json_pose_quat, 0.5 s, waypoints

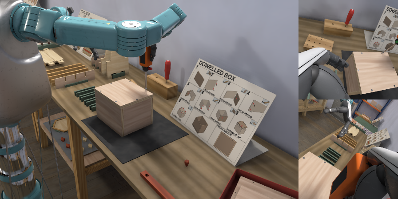R 380 -448 311, -14 14 -98, 50 87 5, 33, tips 0 21 122, 21 68 124, 6 72 127. L 370 -161 287, -62 -58 -52, -78 37 51, 96, tips 16 13 123, 21 -104 125, 4 -106 126. Base. Camera -672 -934 739, 80 35 -48, 41 -91 1
{"right": {"position": [0.380, -0.448, 0.311], "rotation": [0.086, -0.254, -0.962, -0.050], "gripper": 0.033, "thumb": [0.000, 0.021, 0.122], "index": [0.021, 0.068, 0.124], "middle": [0.006, 0.072, 0.127]}, "left": {"position": [0.370, -0.161, 0.287], "rotation": [0.487, 0.562, -0.668, 0.027], "gripper": 0.096, "thumb": [0.016, 0.013, 0.123], "index": [0.021, -0.104, 0.125], "middle": [0.004, -0.106, 0.126]}, "base": [0.000, 0.000, 0.000]}

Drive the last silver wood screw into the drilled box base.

{"right": {"position": [0.379, -0.449, 0.290], "rotation": [0.094, -0.254, -0.961, -0.050], "gripper": 0.019, "thumb": [0.016, 0.058, 0.111], "index": [0.020, 0.053, 0.120], "middle": [0.005, 0.052, 0.119]}, "left": {"position": [0.372, -0.163, 0.287], "rotation": [0.487, 0.562, -0.668, 0.026], "thumb": [0.015, 0.013, 0.123], "index": [0.021, -0.106, 0.125], "middle": [0.004, -0.107, 0.126]}}
